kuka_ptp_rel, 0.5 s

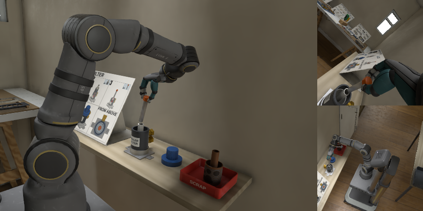R joints 30 10 25 95 50 84 -102, 435 105 224, 1 29 -96, 4 95 29, 17, tips 13 24 104, 18 54 105, 4 53 105. Torso joints 441. Base. Camera -138 -479 407, 71 65 -25, 69 -72 7

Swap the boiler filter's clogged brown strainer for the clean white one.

PTP_REL {A1 0.28, A2 1.26, A3 -0.28, A4 0.33, A5 -0.20, A6 0.51, A7 -0.98}
GRIP(1.8)
